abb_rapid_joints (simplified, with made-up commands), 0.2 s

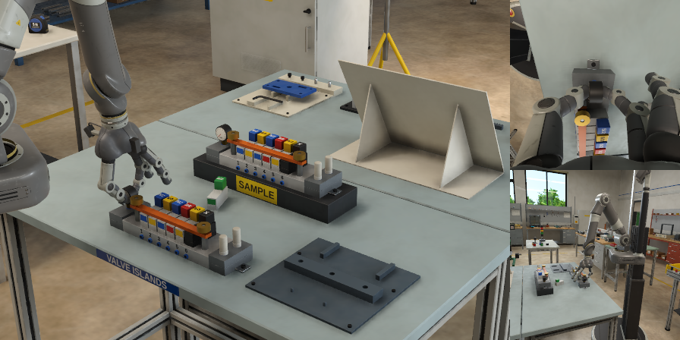R joints -22 28 5 140 -26 8 25, 385 162 78, 9 4 -99, 91 39 10, 15, tips 0 -20 175, 30 95 176, 0 18 177, -30 96 176. Torso joints 881. Base. Camera -142 -1549 938, 41 81 -42, 89 -46 -2
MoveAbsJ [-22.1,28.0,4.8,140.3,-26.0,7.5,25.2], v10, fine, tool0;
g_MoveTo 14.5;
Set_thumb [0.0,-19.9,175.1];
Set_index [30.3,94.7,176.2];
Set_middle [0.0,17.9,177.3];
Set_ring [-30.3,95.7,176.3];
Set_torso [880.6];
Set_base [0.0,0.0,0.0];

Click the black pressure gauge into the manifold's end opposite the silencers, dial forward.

MoveAbsJ [-23.0,28.9,4.0,140.1,-25.9,6.6,25.7], v20, fine, tool0;
g_MoveTo 0.0;
Set_thumb [0.0,14.0,156.9];
Set_index [30.3,94.9,176.1];
Set_middle [0.0,-29.1,147.6];
Set_ring [-30.3,95.7,176.4];
